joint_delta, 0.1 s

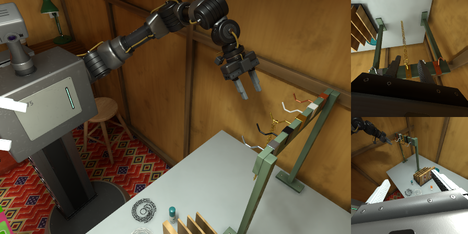R joints 126 55 -54 129 -70 17 -40, 413 -171 631, 59 69 -43, 77 -64 3, 110. L joints 133 44 -113 73 -72 10 94, 679 434 496, 60 -1 -80, 35 90 25, 46. Torso joints 726. Base. Camera 922 -248 995, -48 57 -67, 77 64 0

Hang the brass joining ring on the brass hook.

done
